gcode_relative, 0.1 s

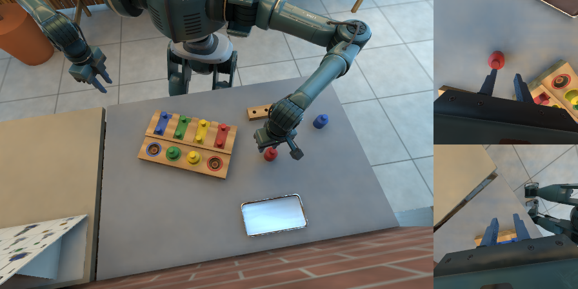R 361 -201 172, 0 0 -100, -100 -3 0, 32. L 407 401 97, 0 -1 -100, 54 -84 1, 38. Base. Camera 694 323 728, -36 -13 -92, -28 96 -3

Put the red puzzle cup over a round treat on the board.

T2 G91 G1 X-2.5 Y7.2 Z-2.9 A-0.1 B-0.3 C0.0 S37.5
